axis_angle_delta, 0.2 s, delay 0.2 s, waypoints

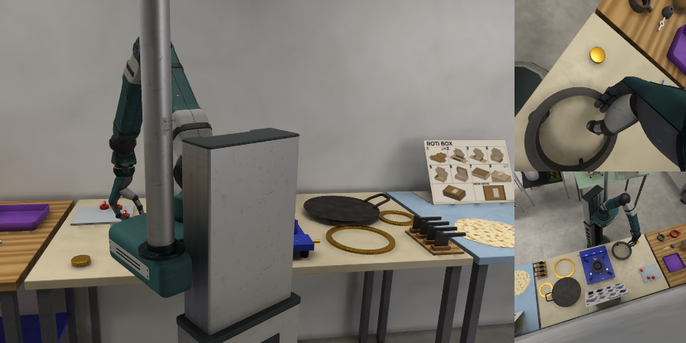R 470 -36 948, -39 -44 -81, 55 59 -59, 29, tips 15 25 125, 21 69 125, 4 69 125. Base. Camera -774 576 1464, 72 -65 -26, -67 -75 3

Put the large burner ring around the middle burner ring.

position: 0.5 3.0 -2.6; rotation: -0.02 0.11 0.99 6.5; gripper: 3.0; thumb: 0.0 0.0 0.0; index: 0.0 0.0 0.0; middle: -0.1 0.1 0.0
base: 0.1 0.0 0.0
